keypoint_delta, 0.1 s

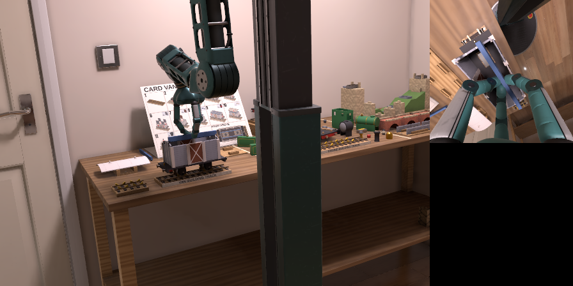R -91 287 1335, 2 99 -11, -56 -8 -83, 6, tips 0 -9 152, 13 7 153, -9 5 151. Base. Camera 436, -2 24 97, 100 7 0

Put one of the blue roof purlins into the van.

R500502501496501495502502505t501503498i489493494m506500497 B500500500
